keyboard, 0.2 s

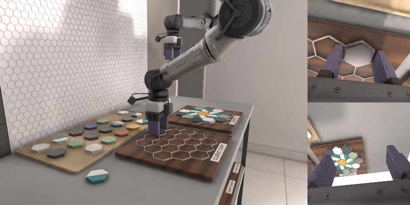R 100 44 1195, 0 100 0, 47 0 88, 94. L 16 274 752, 0 100 0, 47 0 88, 57. Base. Camera 309, 0 23 97, 100 0 0

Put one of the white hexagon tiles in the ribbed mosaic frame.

L> a1 r7 w1
